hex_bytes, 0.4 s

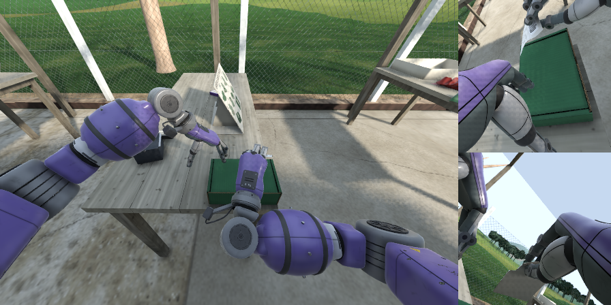R 71 317 320, 31 42 85, 8 -90 42, 5, tips 16 38 125, 23 58 127, 5 58 126, -13 61 121. L -73 369 354, -10 99 -11, -93 -13 -33, 96, tips 15 12 123, 21 -105 125, 4 -106 125, -12 -106 122. Base. Head 0 43. Camera 1290, 0 68 73, 100 0 0

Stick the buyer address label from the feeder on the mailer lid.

800800800800800800F038008008008008127FA800800800800800800800800800800800800000800800800800800800800800800800800800800800800800800
